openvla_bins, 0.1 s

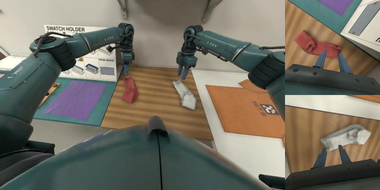R 229 -114 558, 3 75 66, 21 64 -74, 38. L -99 -141 581, -10 76 64, -23 -64 73, 38. Base. Camera 1281, 0 -62 -78

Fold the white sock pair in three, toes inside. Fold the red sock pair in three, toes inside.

127 125 130 129 126 125 89 127 125 130 129 124 126 88 128 128 128
